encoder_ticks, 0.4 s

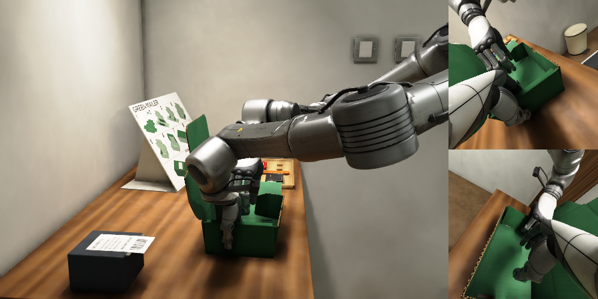R joints 47 33 -52 101 64 -62 -10, 623 -20 71, 0 1 -100, 29 96 1, 53, tips 13 16 134, 24 85 136, 6 86 135, -11 87 131. L joints 62 43 -71 82 105 -54 -57, 655 119 30, 0 0 -100, 8 100 0, 17, tips 16 -36 133, 24 -69 134, 7 -69 134, -11 -68 131. Torso joints 779. Base. Camera 538 1118 463, 12 -97 -22, -99 -13 -1
2586,2425,1451,3194,2777,1339,1935,53,13,16,134,24,85,136,6,86,135,-11,87,131,2749,2536,1239,2987,3248,1439,1404,17,16,-36,133,24,-69,134,7,-69,134,-11,-68,131,779,0,0,2048

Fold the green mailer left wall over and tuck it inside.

2550,2396,1425,3122,2759,1397,1870,54,13,16,134,24,86,136,6,86,135,-11,87,131,2749,2535,1239,2984,3249,1437,1403,2,11,-57,126,23,-57,130,7,-61,131,-10,-64,129,779,0,0,2048
